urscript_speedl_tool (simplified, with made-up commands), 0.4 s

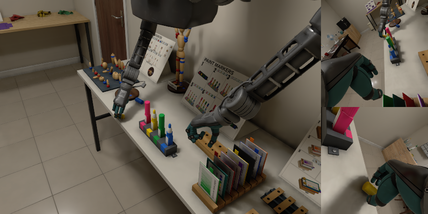R -210 756 1096, -25 97 6, -25 0 -97, 35, tips 15 21 124, 24 71 126, 6 71 126, -10 40 66. L 148 553 643, 0 100 -1, 84 0 -54, 40, tips 15 -19 125, 24 -74 126, 6 -74 125, -10 -40 66. Base. Camera 1585, 1 54 84, 100 -1 0

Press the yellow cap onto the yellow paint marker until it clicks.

right: speedl(in_tool([0.005, 0.000, 0.018, 0.00, 0.00, 0.00]), a=5)
right: rq_move(232)
right: set_thumb([-0.002, 0.013, 0.000])
right: set_index([0.000, -0.021, 0.000])
right: set_middle([0.000, -0.018, 0.000])
right: set_ring([0.000, 0.000, 0.000])
left: speedl(in_tool([0.000, 0.000, 0.000, 0.00, 0.00, 0.00]), a=5)
left: rq_move(148)
left: set_thumb([0.000, 0.000, 0.000])
left: set_index([0.000, 0.000, 0.000])
left: set_middle([0.000, 0.000, 0.000])
left: set_ring([0.000, 0.000, 0.000])
set_base([0.000, 0.000, 0.000])
